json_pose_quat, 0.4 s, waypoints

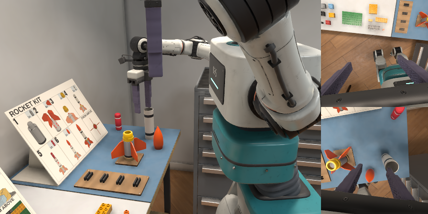R 371 -378 169, 1 0 -100, -52 -85 0, 68. L 301 168 472, 0 0 -100, 0 -100 0, 128. Base. Camera 292 736 590, 0 -93 -35, -100 1 -3
{"right": {"position": [0.371, -0.378, 0.169], "rotation": [0.001, -0.963, 0.271, -0.002], "gripper": 0.068}, "left": {"position": [0.301, 0.168, 0.472], "rotation": [0.001, 1.000, 0.001, 0.000], "gripper": 0.128}, "base": [0.000, 0.000, 0.000]}

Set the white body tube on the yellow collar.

{"right": {"position": [0.352, -0.426, 0.165], "rotation": [-0.001, -0.962, 0.272, -0.001]}}
